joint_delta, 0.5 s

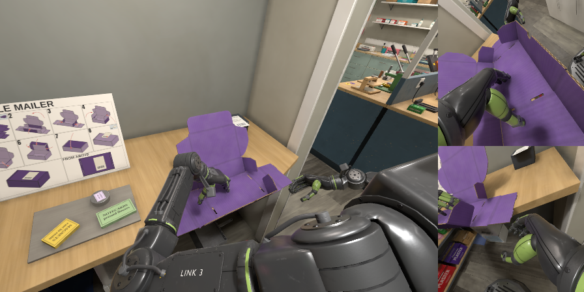R joints 6 60 -42 102 112 -21 3, 386 -181 835, -12 83 -55, 99 7 -11, 49, tips 15 15 124, 21 79 125, 4 79 125, -13 80 121, -28 81 109. L joints 34 43 -40 97 79 -68 -50, 458 168 875, 8 -1 -100, -19 98 -3, 96, tips 15 12 122, 21 -106 124, 4 -106 125, -13 -107 121, -28 -104 102. Torso joints 472. Base. Camera 8 404 1454, 73 -37 -58, -39 -91 10

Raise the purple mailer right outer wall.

R521494468507459520540500t500500500i500500500m500500500r500500500 L497496492491495497496492t502496501i500500500m502508502r500499500l500500500 B500500500
